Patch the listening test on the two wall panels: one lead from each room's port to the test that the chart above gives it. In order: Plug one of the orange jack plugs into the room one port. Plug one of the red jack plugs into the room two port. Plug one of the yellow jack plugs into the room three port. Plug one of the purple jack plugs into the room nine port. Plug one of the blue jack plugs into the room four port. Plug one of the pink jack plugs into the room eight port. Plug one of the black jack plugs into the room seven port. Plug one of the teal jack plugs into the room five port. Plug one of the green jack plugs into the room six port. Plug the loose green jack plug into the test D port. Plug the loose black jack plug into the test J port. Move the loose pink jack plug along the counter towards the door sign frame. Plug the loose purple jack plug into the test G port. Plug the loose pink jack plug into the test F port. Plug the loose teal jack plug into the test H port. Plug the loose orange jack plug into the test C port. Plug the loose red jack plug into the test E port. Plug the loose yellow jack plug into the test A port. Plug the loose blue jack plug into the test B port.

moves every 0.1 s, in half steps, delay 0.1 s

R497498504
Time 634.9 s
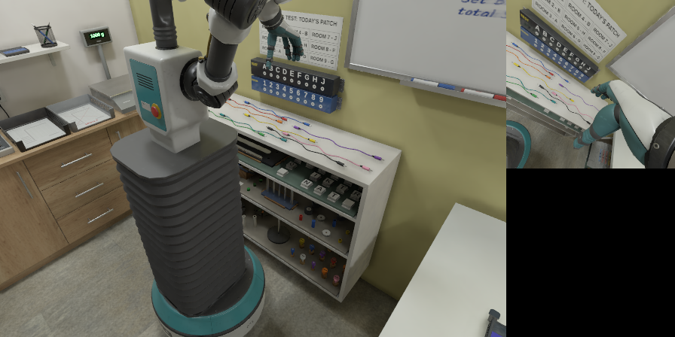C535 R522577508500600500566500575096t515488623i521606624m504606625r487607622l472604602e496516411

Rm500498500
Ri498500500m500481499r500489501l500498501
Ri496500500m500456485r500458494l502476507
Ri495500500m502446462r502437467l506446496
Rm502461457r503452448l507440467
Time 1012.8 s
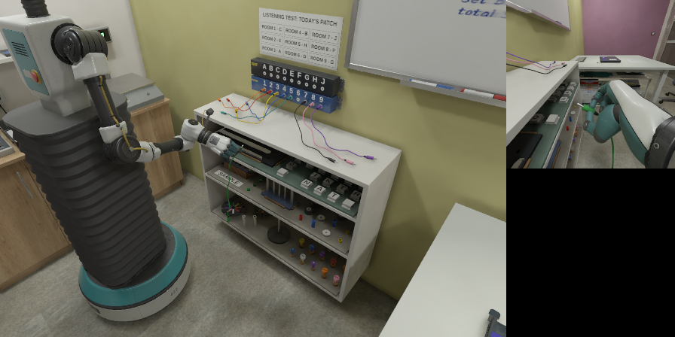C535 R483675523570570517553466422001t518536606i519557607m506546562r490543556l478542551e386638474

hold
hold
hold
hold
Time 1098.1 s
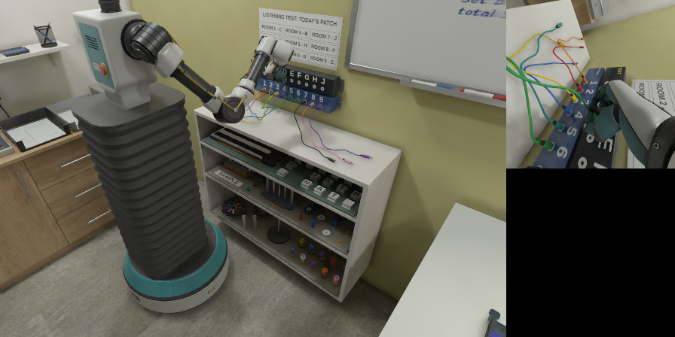C535 R527628595543580541426506567000t518535607i519557608m506543574r490540566l479539559e475623515

R498498500t500497500i501497500
R500498502t500502498i500497498m500500499r500500499
R501496506t500507497i500495497m500500497r500500497l500500498
R503494508t501509496i501494496l501500497
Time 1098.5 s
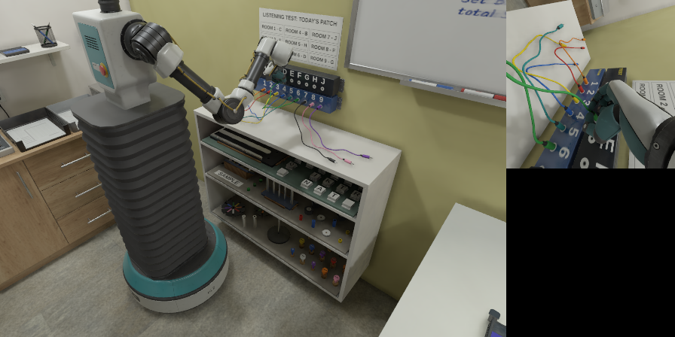C535 R527629594543580541426506567000t518534606i519553608m506543574r490540566l479539560e475623514

R503494508t500507497m500500497r500500497
R505494511t500507497i501494497m500500497r500500497l501501497
R508494513m500500497r500500497
R510494516500502500500m500500497r500500497l500500498
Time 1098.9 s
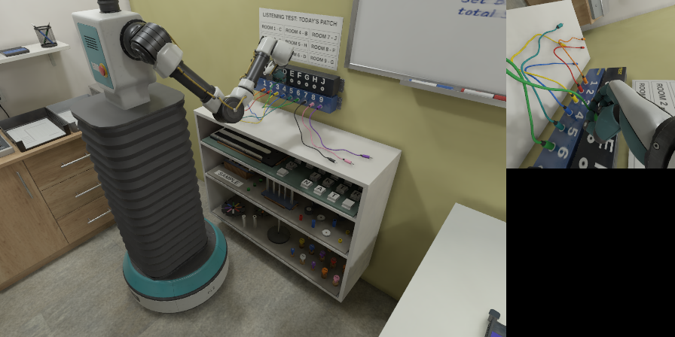C535 R527628595543580541426506567000t518536605i519552606m506544570r490540562l479539556e475623516

R510496516m500500497r500500497l500500498
R510498517
R508496515m500500497r500501498l500501498
hold
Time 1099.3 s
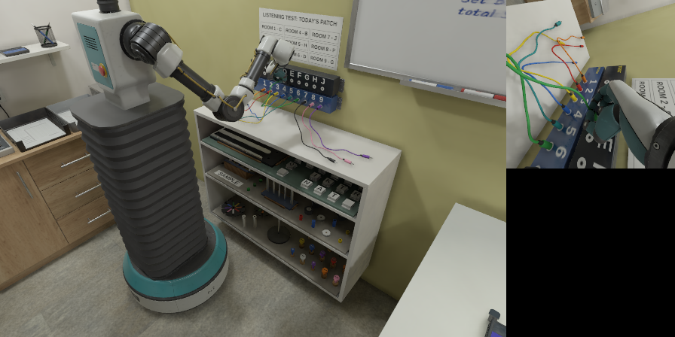C535 R528628596543581540426506567000t519537604i519552606m506544566r490540559l479540553e475622518

hold
R501496504m500501498r500501499l500501499
R496496499m500501499
R496496499t500504499i501498498m500500502r500500501l500500501
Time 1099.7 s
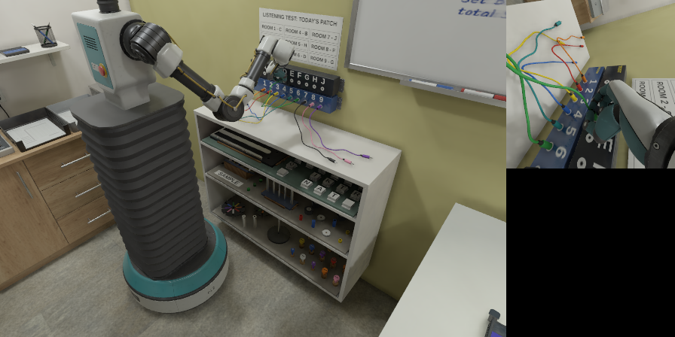C535 R528628596543580540426506568000t519537604i519552607m506544564r490541557l478541552e475622518

Rt499499501i499505500m500499507r500500504l501497503
Rt499495503i498510501m500499506r500499508l500499504
Rt499494503i498509501m500499505l500499504
Rt499496501m500500502r500499505
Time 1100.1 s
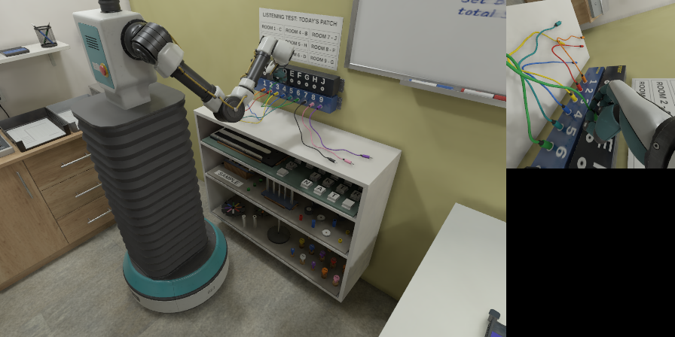C535 R528628596543580541427506568001t518535606i518557607m506543569r490541561l479539554e475622517

Rt500499499m500500502
Rm500500502l501500502
R496492497m500500502
R491476493m500500502
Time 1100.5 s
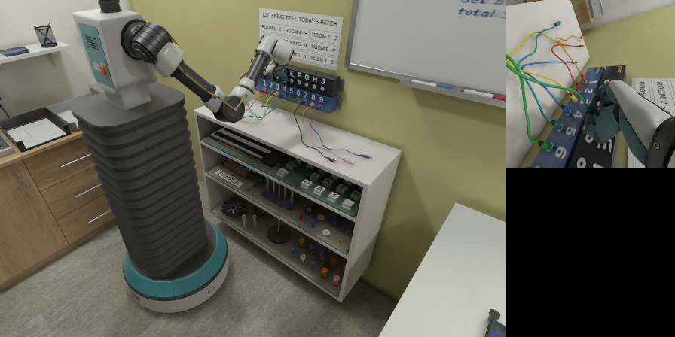C535 R528628596543581540427506568006t517531606i518563608m506543572r490540566l479539558e475622517

R488460482500502500500m500501502l500500501
R504462456498516500500l500500501
R528476429494532499500t500499500
R550488414494548497500
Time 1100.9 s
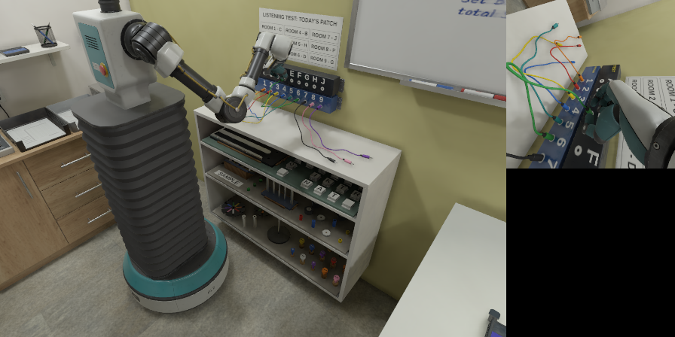C535 R529622589547581536432507573007t517531606i518563608m506544574r490540566l479539559e477621512

R567496410494558497500
R577504414498562498500
R582512416500564498500
R580526416502564498500
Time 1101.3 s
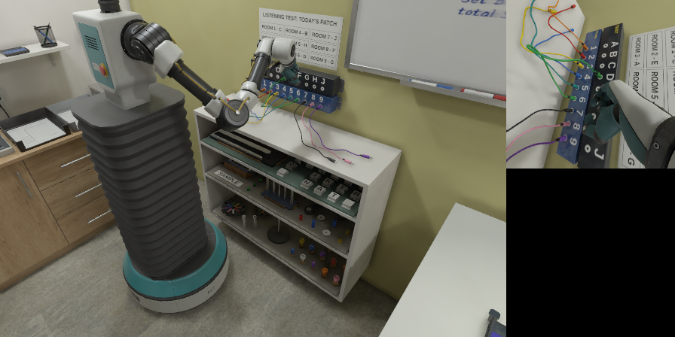C535 R545622569558581510469510595008t517531606i518563608m506544574r490540566l479539559e480618493

R580540414505564497500
R575554411505562495500
R569562409505560495500
R560568403507556495500
